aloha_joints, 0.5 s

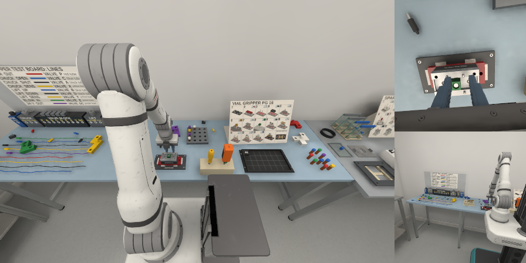R joints 87 21 130 0 27 4, 84 -392 104, 0 -2 -100, -100 1 0, 29. Torso joints 525. Base. Head -90 46. Camera -76 71 738, 0 -70 -72, -100 0 0
[1.512, 0.371, 2.277, 0.003, 0.472, 0.067, 0.26, 0.525, 0.000, 0.000, 0.000, -1.571, 0.800]

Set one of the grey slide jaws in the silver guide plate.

[1.690, 0.535, 1.922, 0.018, 0.571, -0.131, 0.23, 0.525, 0.000, 0.000, 0.000, -1.569, 0.800]
